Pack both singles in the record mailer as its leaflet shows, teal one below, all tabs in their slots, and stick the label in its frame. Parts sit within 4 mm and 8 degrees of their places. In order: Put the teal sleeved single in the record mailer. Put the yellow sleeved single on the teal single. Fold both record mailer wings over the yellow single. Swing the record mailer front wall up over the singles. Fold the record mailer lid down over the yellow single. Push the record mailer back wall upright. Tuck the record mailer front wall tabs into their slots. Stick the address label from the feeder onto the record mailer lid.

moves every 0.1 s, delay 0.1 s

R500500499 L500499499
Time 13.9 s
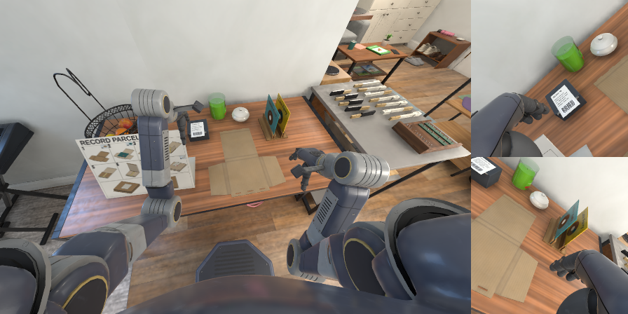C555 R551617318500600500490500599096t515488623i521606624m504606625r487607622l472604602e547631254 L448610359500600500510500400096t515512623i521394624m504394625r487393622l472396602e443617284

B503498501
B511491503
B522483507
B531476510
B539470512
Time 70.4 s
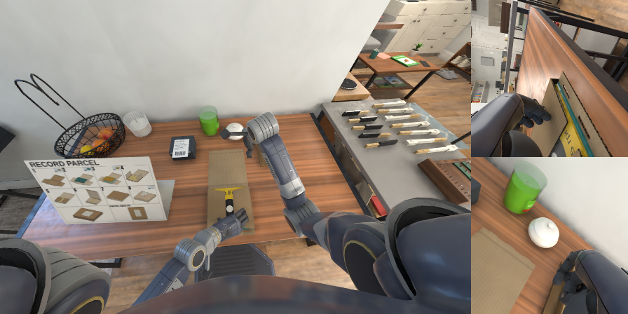C555 R509627348501600491489509599027t517518607i516576608m506543574r490540566l478539559e549625281 L493669290498578562401506489084t512503625i519406626m504403625r488401621l472402605e428614194

R505494447 Lt503489502i501505501m500503500
R505500447 L500502499
R505506447 L500501499t503493501i502504500
R505512448 L500500499t503500500i502502500m500499500
R504518450 L500499499t503504500i501500500
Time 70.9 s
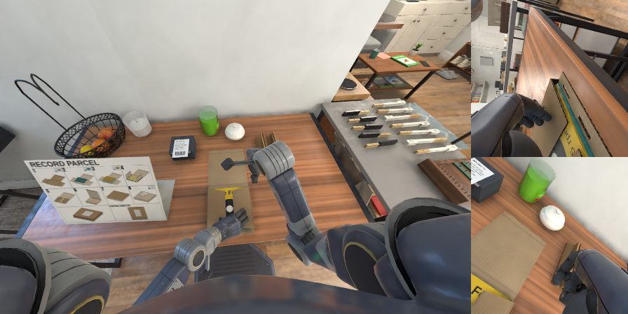C555 R512625319501600491489509599027t517518607i516576608m506543574r490540566l478539559e550630263 L493669290497578562401505489074t512496626i519407626m504406625r488401621l472402605e428614194

R503514465 L500498499t503506499i501498500m500498500
R502505485 Lt502507499i501497500m500498500
Lt501504499m500499500
hold
Lt501497501i500501500m500501500
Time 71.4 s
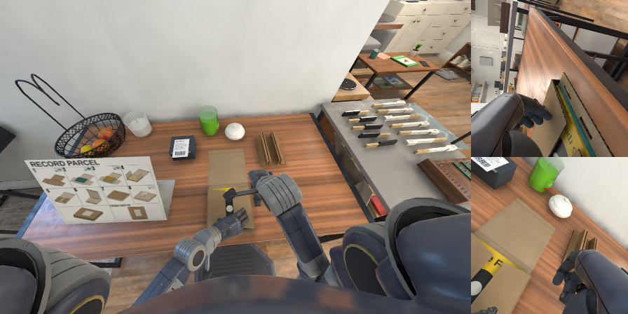C555 R514630305501600491489509599027t517518607i516576608m506543574r490540566l478539559e553631242 L493668290497578562401505489083t515503626i521405626m504403625r488401621l472402605e429613194

Lt500495501i500503500
R500500499
R499501499 Lt500496501m500501500
Lt501500500
R500500500 Lt501502500i500499500m500499500
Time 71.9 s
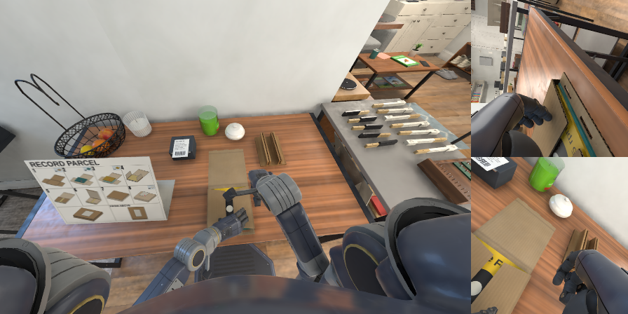C555 R513630305501600490489510599027t517518607i516576608m506543574r490540566l478539559e553631242 L493668290497578562401505489078t514499626i521408626m504404625r488401621l472402605e429613194

Lm500499500
Lt501503499i500498500
R500502505 Lt501500500i500499500
R498509523 Lt500498500i500501500m500501500
R496515540 Lt500499500i500501500
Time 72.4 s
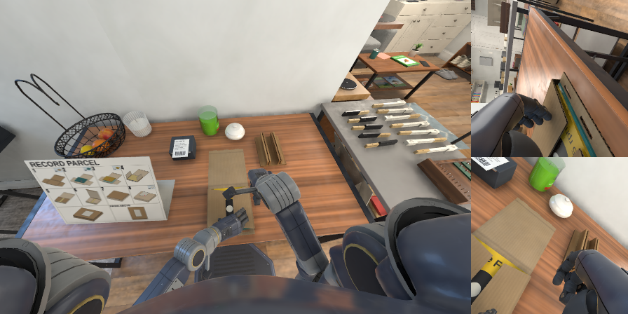C555 R513631307501600490489510599027t517518607i516576608m506543574r490540566l478539559e553631243 L493668290497578562401505489081t515501626i521406626m504404625r488401621l472402605e429613194

R496517547 Lt500501500
R496517548 Lt500503500i500499500m500499500
R496517547500501500500 Lt501505499i500498500
R495517546 Lt501503499
R495517546 Lt501499500i501500500
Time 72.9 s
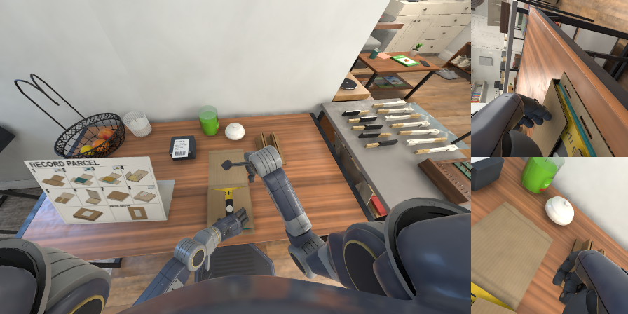C555 R511641332502599489490511599027t517518607i516576608m506543574r490540566l478539559e551631258 L493668290497578562401505489083t514503625i520405626m504404625r488401621l472402605e429613194

R496518546 Lt501497501i500501500
R496520545 Lt501498501
R496522544e502492527 L500501499
R496524543 L500502499t500498500m500501500
R497526541 L500502499t500495501i500503500m500502500
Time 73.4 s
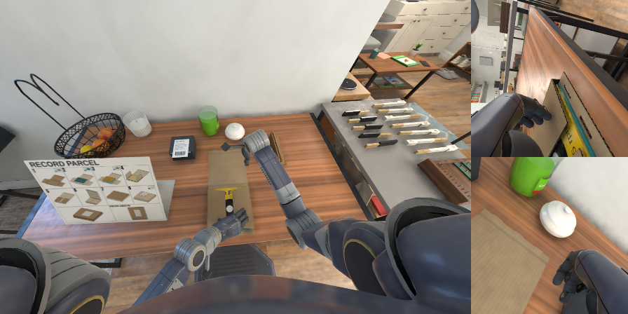C555 R508652358502599489490511599027t517518607i516576608m506543574r490540566l478539559e550627275 L493669290497578562401505489082t515501626i520406626m504404625r488401621l472402605e429613194

R495528539 L500503499
R496529539 L500503499t501497501i501502500
R496530539 L500504499t502500500i501500500m500499500
R496529534 L500505500t502502500i501499500
R498523520 Lt502503499i501498500m500498500
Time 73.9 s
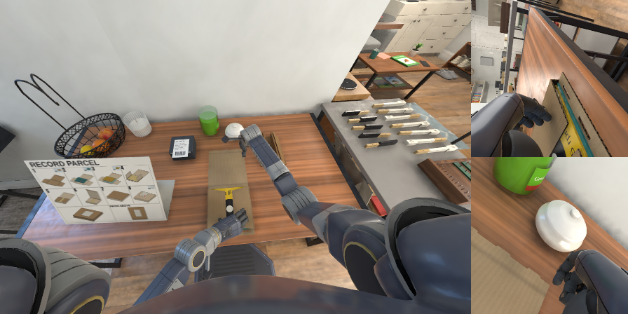C555 R506669380501599488490512599027t517518607i516576608m506543574r490540566l478539559e547620290 L493669290497578562401505489079t512501626i520407626m504405625r488401621l472402605e428613194

R499516507 Lt503503499
R500510501
R500506499 Lt503503500i502497500
R500505498 Lt503504500m500499500
R499504498 Lt503505500
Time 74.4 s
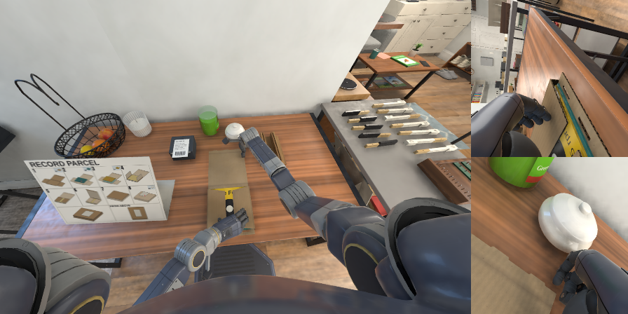C555 R506676383501599489490511599027t517518607i516576608m506543574r490540566l478539559e545617294 L493669290497578562401506489083t512503625i519406626m504404625r488401621l472402605e428613194

R500502497 Lt503502500
R500500495 Lt503496501i501502500m500501500
R501500494 Lt503490502i501505501m500503500
R501500494 Lt503488502
R501500494 Lt503491502
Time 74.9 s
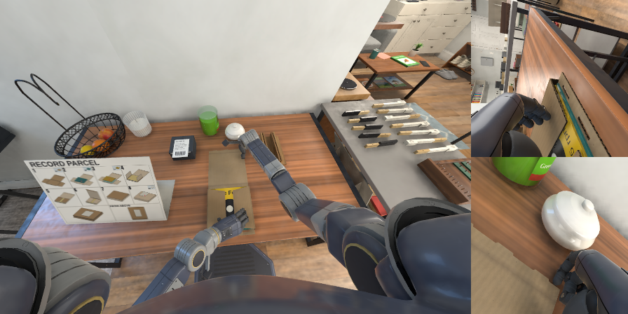C555 R506677381501599490490510599027t517518607i516576607m506543574r490540566l478539559e546619292 L493669290498578562401506489082t511502625i519405626m504405625r488401621l472402605e428614195

R501500495 Lt504496501i501503500
R501501496 Lt504501500i501501500m500499500
Lt504503500
Ri501496500 Lt504504499i502500500m500498500
Lt504506499i502499500m500498500
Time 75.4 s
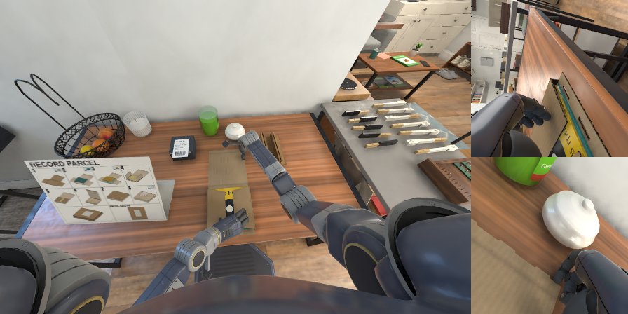C555 R506676380501600490490510599028t517518607i516579608m506543574r490540566l478539559e546620291 L494669290498578562401506489079t511499626i519405626m504405625r488401621l472402605e428614194

Ri501495500
Lt504506499
Ri500494499 L499504499i501498500m500499500
hold
Ri500494499 Lt504504500
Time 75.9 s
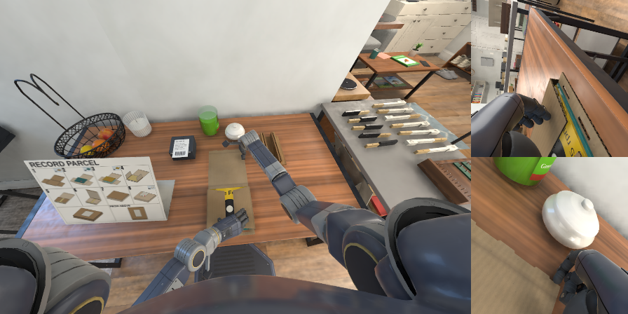C555 R506676380501600490490510599028t517518607i516579608m506543574r490540566l478539559e546620291 L494669290498578562401506489084t511503625i519405626m504403625r488401621l472402605e428614194

Ri501494499 Lt504502500i502500500
Lt504500500m500501500
Ri501493499 Lt503494502i501503501m500502500
R501500496 Lt503491502i501505501m500503500
R501498495500501500500 Lt503493502i501504501m500501500
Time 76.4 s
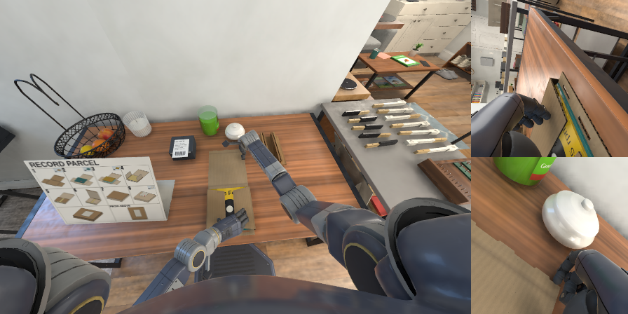C555 R506676380501600490490510599028t517518607i516578608m506543574r490540566l478539559e546620290 L493669290497578562401505489086t512505625i519404626m504404625r488401621l472402605e428613194

R501496496i501493498
R500494497i501492498 Lt503498501i501502500
R500490497 Lt503497501i501503500
R500485496i501492497 Lt503496501i501504501m500501500
R500476494 Li501503501
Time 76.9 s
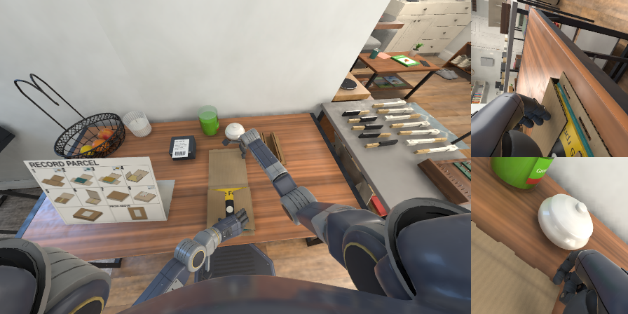C555 R506672380501600491491510599028t517518607i516577608m506543574r490540566l478539559e547620290 L494669290498578562401506489082t512501626i519405626m504405625r488401621l472402605e428613194

R500468491i501492497 Lt503497501
R501462486
R501458482 Lt503497501
R501457476
R502458470e505502496
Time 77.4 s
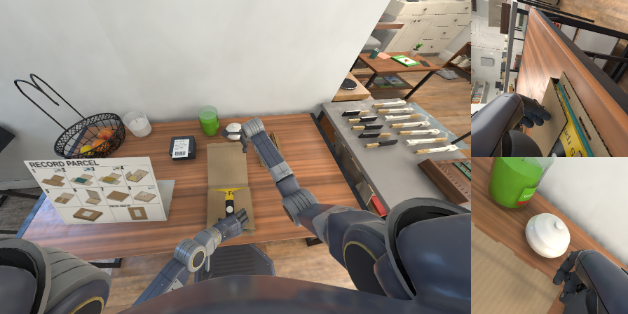C555 R507652374501600491491509599027t517518607i516576607m506543574r490540566l478539559e548621289 L493669290498578562401506489081t512501626i519405626m504405625r488401621l472402605e428613194

R502461465
R503464460
R503468456i500495500
R503473454i500497501
R504478451
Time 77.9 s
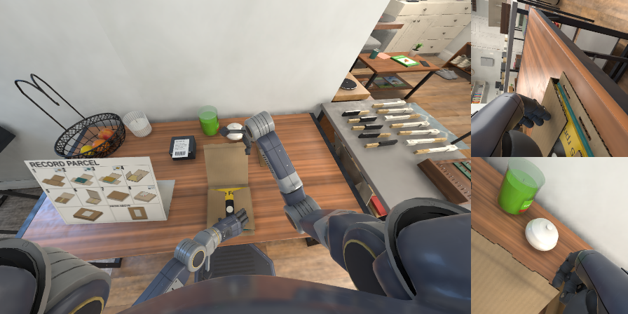C555 R508631355501600492491508599025t517518607i517571605m506543574r490540566l478539559e550623285 L493669290498578562401506489080t512501626i519405626m504405625r488401621l472402605e428613194

R504483448i499501502
R504489447i499502502
R504495446i499503503
R505502446i499504502 L499503500
R505507446i499504502 L499501500
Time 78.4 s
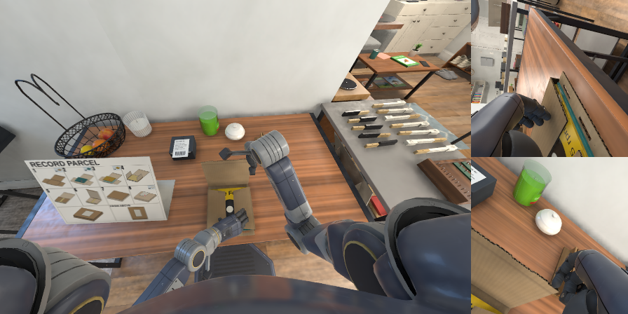C555 R511624327501600492491508599025t517518607i517572607m506543574r490540566l478539559e550628272 L493669290498578562401506489080t511500626i519405626m504405625r488401621l472402605e428614195

R505514447i499505502 L499499500
R505519450i499505502 L500498500
R504516465i499506502 L500498500i501502500
R502508486i499506502
Ri500500499 Lm500499500
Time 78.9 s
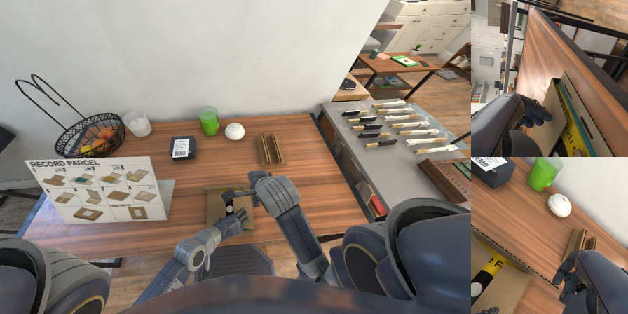C555 R513630303501600491491509599028t517518607i516578609m506543574r490540566l478539559e553631243 L493668290497578562401505489077t514499626i520408626m504405625r488401621l472402605e428613195

Lt501501500
Ri500498499 Lt501502500i500499500
hold
R500501496t498494505i499505506 Lt501496501i500504500m500503500r500502500l500501501
R501504490t498490512i499507511 L500500499t501484501i500510500m500506500
